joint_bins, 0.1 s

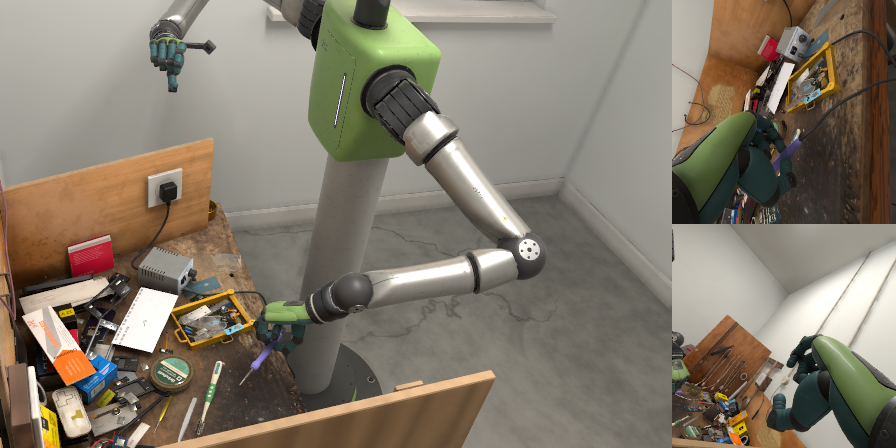R joints 98 69 -115 120 34 38 43, 434 -91 393, 21 86 -47, 3 47 88, 25, tips 17 19 107, 16 74 107, 6 44 74, -10 40 66, -22 39 59. L joints -48 55 25 120 -108 34 125, 361 417 85, 35 20 -91, -64 76 -8, 2, tips 18 -34 106, 19 -57 108, 6 -45 63, -10 -43 56, -22 -42 51. Camera 766 1231 1128, -41 -68 -61, -90 39 17

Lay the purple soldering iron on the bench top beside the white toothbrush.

128 128 128 128 128 128 128 67 128 128 128 128 128 128 128 128 128 128 128 128 128 128 128 129 126 124 124 121 126 131 0 128 128 128 128 128 128 128 128 128 128 128 128 128 128 128
